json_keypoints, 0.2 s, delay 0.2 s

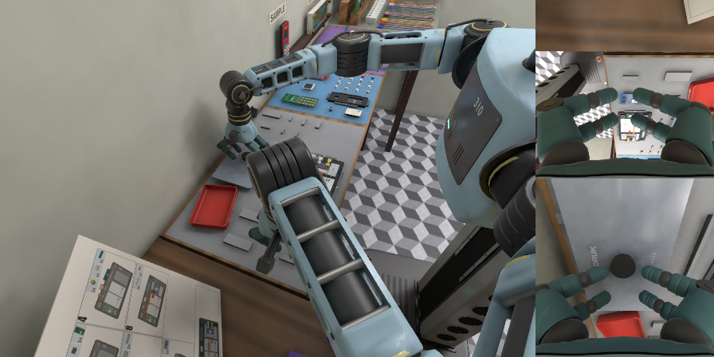R 591 -48 27, 0 6 -100, -99 10 1, 36, tips 19 -26 111, 19 26 111, -19 26 111, -19 -26 110. L 380 247 131, -2 -14 -99, 99 -12 0, 16, tips 19 16 109, 19 -16 109, -19 -16 109, -19 15 109. Base. Camera 318 499 586, 24 -64 -73, -95 -30 -5
{"right": {"points": [591.1, -55.5, 146.6, 618.7, -51.3, 26.6, 563.0, -45.6, 27.0], "thumb": [18.6, -26.0, 110.6], "index": [18.6, 26.2, 110.8], "middle": [-18.6, 25.8, 110.6], "ring": [-18.6, -25.7, 110.3]}, "left": {"points": [382.1, 263.5, 249.5, 397.4, 245.0, 130.7, 362.2, 249.4, 130.7], "thumb": [18.6, 16.1, 109.4], "index": [18.6, -15.6, 109.2], "middle": [-18.6, -15.6, 109.2], "ring": [-18.6, 15.5, 109.1]}, "base": [0.0, 0.0, 0.000]}

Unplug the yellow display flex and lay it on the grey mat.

{"right": {"points": [530.2, -72.7, 165.4, 546.3, -56.9, 45.2, 502.1, -72.6, 46.4], "thumb": [18.5, -21.5, 109.0], "index": [18.6, 22.2, 109.1], "middle": [-18.6, 21.3, 108.9], "ring": [-18.6, -21.1, 108.9]}, "left": {"points": [382.0, 263.3, 249.6, 397.6, 244.8, 130.7, 361.9, 249.3, 130.8], "thumb": [18.6, 16.2, 109.5], "index": [18.6, -15.9, 109.3], "middle": [-18.6, -15.9, 109.3], "ring": [-18.6, 15.7, 109.3]}, "base": [-0.2, -0.2, 0.000]}
